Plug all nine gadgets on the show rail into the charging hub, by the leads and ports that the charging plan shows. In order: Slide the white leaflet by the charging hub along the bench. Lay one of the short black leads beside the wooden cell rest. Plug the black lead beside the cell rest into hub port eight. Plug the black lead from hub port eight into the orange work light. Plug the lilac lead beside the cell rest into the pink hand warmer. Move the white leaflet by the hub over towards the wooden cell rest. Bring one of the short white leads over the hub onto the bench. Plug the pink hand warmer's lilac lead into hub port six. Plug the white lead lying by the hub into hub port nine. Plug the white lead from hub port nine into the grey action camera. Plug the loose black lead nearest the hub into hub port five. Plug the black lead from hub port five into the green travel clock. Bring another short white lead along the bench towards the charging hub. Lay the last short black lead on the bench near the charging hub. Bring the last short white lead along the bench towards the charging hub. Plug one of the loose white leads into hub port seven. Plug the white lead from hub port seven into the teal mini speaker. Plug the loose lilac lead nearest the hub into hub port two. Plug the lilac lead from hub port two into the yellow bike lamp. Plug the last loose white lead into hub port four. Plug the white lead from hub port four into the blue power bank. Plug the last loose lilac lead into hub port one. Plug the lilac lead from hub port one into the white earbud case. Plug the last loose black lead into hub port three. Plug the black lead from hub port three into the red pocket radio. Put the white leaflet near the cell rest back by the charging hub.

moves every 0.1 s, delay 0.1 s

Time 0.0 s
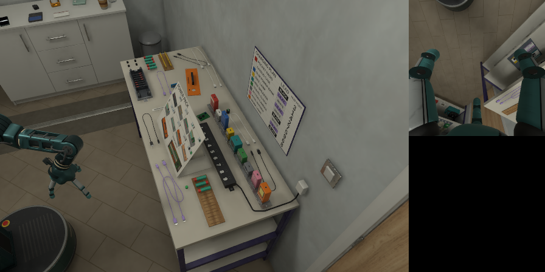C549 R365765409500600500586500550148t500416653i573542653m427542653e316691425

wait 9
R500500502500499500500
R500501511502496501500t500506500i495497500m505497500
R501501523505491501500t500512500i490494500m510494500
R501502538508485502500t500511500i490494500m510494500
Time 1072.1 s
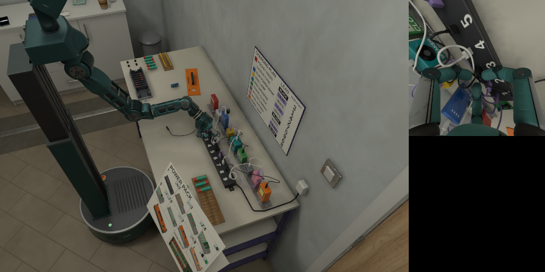C549 R510803513535594503429524567020t500482636i516509636m484509636e412761516

R495487499t500500501
R492481499t500499500
R491475499
R490471499
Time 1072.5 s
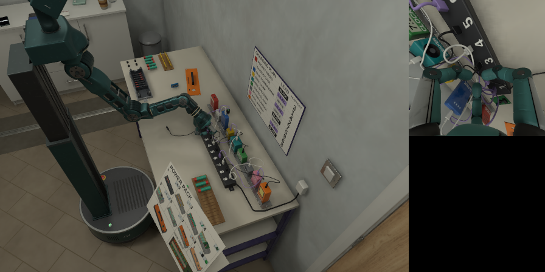C549 R507797513535594503429524567020t500482637i516509636m484509636e411762516

R490472499
R493482500
R498493500
R500499500
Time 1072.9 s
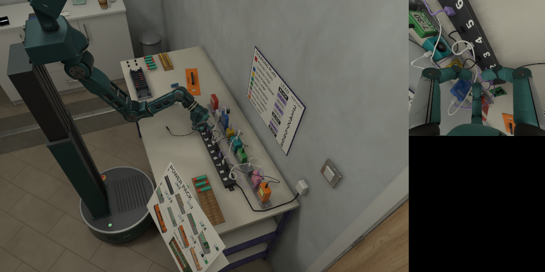C549 R504788513535594503429524567020t500481637i516509636m484509636e410762516

hold
R501501500
R504505500501499503500
R507510500501499506500
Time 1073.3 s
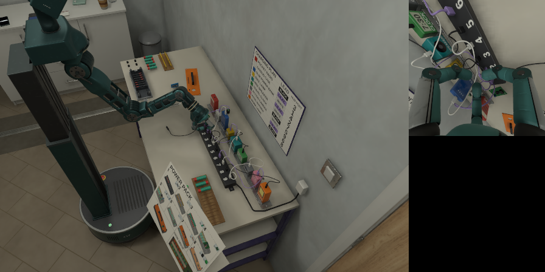C549 R504788513534594503429523566020t500481637i516509636m484509636e410762516

R509513500501499507500
R509513500501498507500
R509513500501498507500
R508513501502499506500
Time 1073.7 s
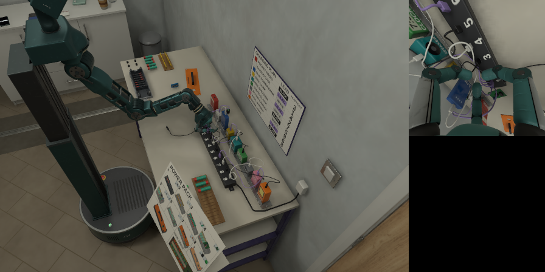C549 R507793513524597506426515565020t500481637i516509636m484509636e416759516

R506514501501500504500
R505516501
R504516501
R502514501
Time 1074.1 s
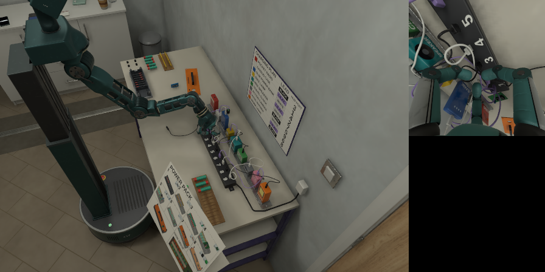C549 R510800513519598507425510565020t500481637i516509636m484509636e420755516

R501511501
R501509501
R501506500t500501499
R501503500
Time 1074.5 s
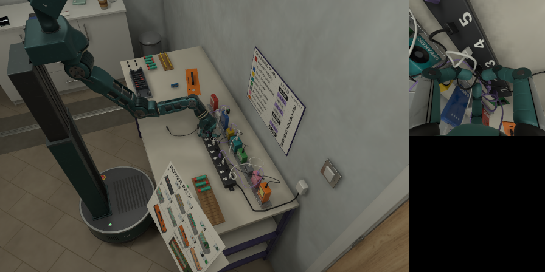C549 R511804513519598507425510565021t500481637i516509636m484509636e420755516

hold
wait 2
Rt500505500i496498500m504498500
hold
Ri496498500m504498500
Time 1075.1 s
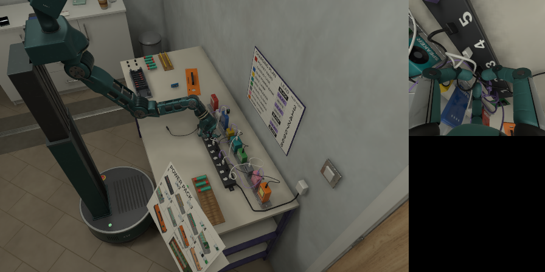C549 R511804513520598507425511565019t500483636i516509636m485509636e420755516

Rt500504500i496497500m504498500
Rt500504500i496497500m504498500
Rt500504500i496497500m504498500
Rt500504500i495497500m504498500
